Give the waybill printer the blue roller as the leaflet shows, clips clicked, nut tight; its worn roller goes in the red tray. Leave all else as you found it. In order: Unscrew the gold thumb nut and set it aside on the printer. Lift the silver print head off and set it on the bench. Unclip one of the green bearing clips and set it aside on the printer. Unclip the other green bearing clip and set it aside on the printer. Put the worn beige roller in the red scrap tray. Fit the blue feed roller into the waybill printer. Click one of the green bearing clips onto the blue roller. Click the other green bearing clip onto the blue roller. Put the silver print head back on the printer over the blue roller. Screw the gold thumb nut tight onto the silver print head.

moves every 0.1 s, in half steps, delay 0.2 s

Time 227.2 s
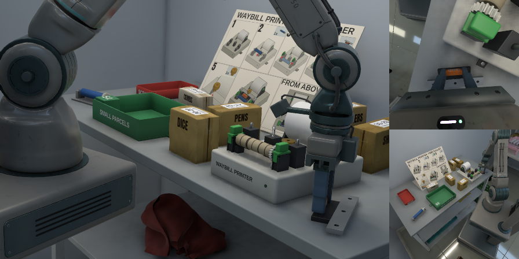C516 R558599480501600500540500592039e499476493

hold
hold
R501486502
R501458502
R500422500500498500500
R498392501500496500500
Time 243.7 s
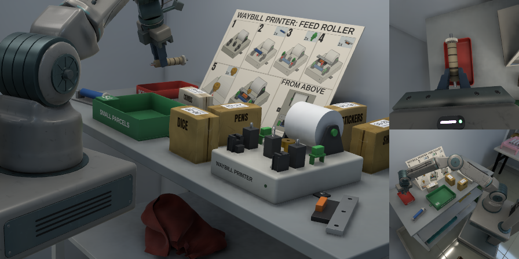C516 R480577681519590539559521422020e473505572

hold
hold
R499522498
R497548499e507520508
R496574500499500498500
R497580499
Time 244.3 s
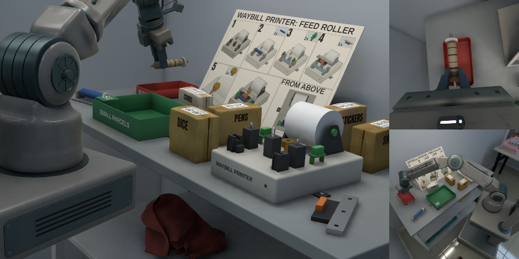C516 R480580680519590539559521422020e473505572

R497568499
R499552498
R500532500
R500520500
R500508500
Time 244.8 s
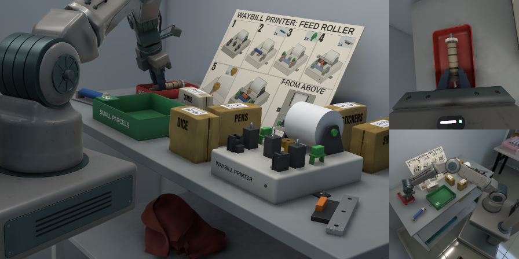C516 R479596680520590538559520422020e474512575

R499502498
hold
hold
R500502500500500500510
R500502500500500500509
hold
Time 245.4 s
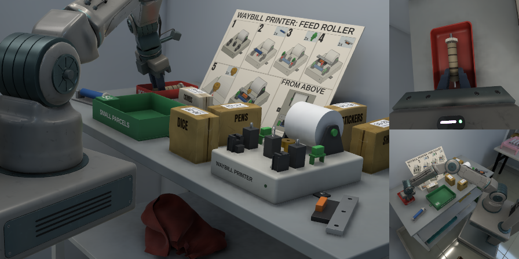C516 R479598680520590539559520422020e474513576

hold
R500496500
R500474500
R500446500
R491426495500506504500
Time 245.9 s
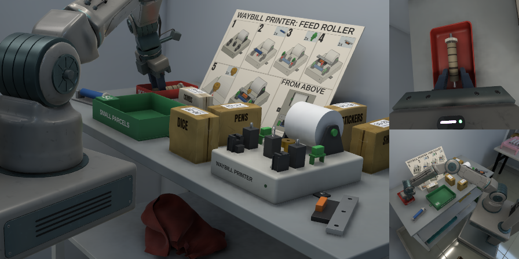C516 R479598680520590538559520422029e474513576

R479430489497514510500
R457454478496532517500
R436482467494546524503
R420500460492558529500
R419500457489562528500
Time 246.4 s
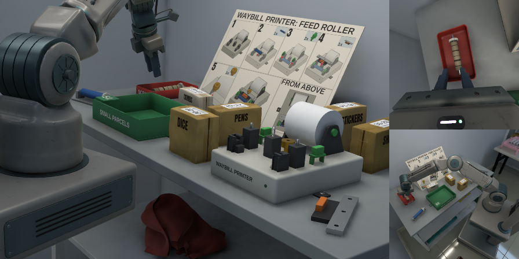C516 R473583677518592534545523414031e472506573

R417502457487564527500
R415500458486564525500e472492505
R414502456485566523500
R416500456486566520503
R417500457485566517500
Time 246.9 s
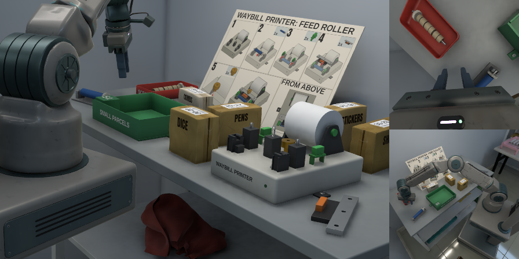C516 R452584666509598517487518402032e464501573

R420500460484562515500
R433502466485552512500
R453500473488538507500
R475498486493520503500
hold
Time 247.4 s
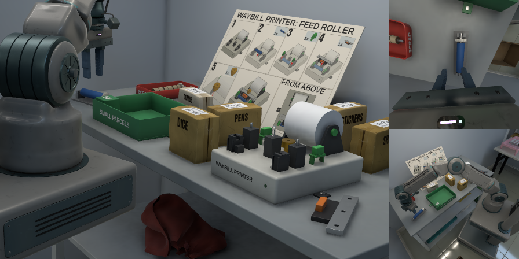C516 R433584656501600502439502421035e455499574

hold
R502500499501500502500
hold
hold
R499518498
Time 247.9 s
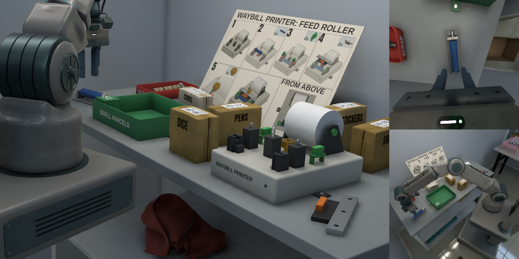C516 R431584655500600500434500425035e453499575

R498538494
R500552494
R501552497
R500542500
R500528500
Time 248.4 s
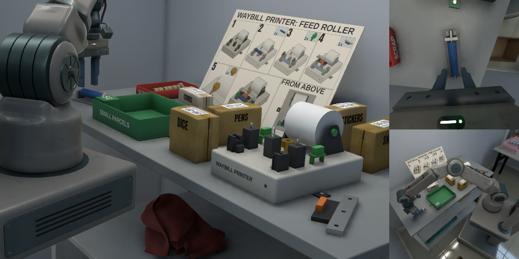C516 R431591655500600500434500425035e454500576

R500514500
R500506500
hold
hold
R502498499500500500465
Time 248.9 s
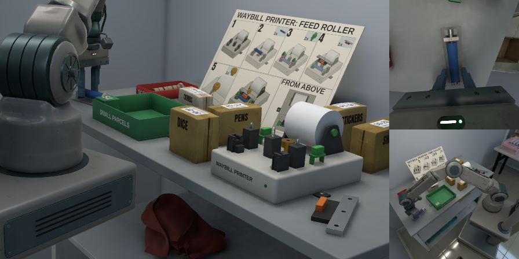C516 R431597655500600500434500425035e454503577

hold
hold
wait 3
R500482500
R500462500
R500428500
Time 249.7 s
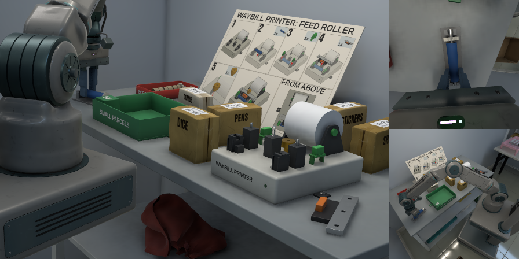C516 R431597655500600500434500425021e454503577

R499406498
R505392491
R514398480
R530424456500502500500
R548456432500504500500
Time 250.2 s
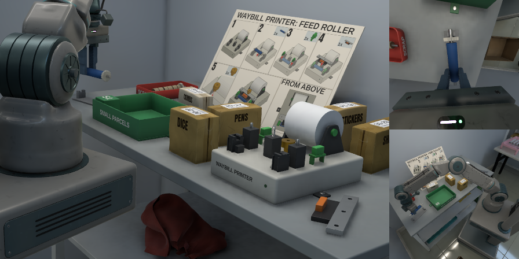C516 R431579654500600500434500425021e454495572

R565480408
R574492394498504501500e543434412
R576498388498506501500e537438408
R576500388497506499500e526442408
R576500388499506498500
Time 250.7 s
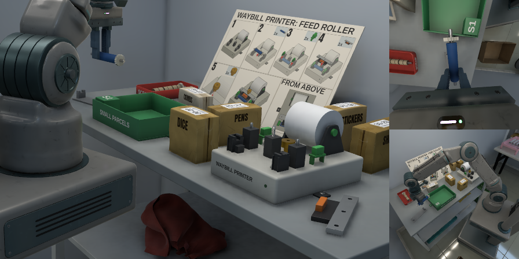C516 R444568636500600501432500426021e461479555

R576498388
R578498388498504501500
R576498388498504501500
R575500389498506501500
R575498389500506500500
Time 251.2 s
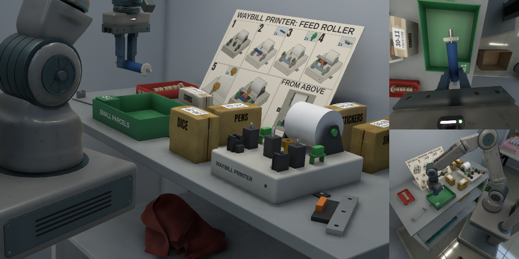C516 R464568608500600501429500429021e464465531

R576498388
R576498388498504501500
R576500388497506499500
R577500390499506498500
R576498388500504500500
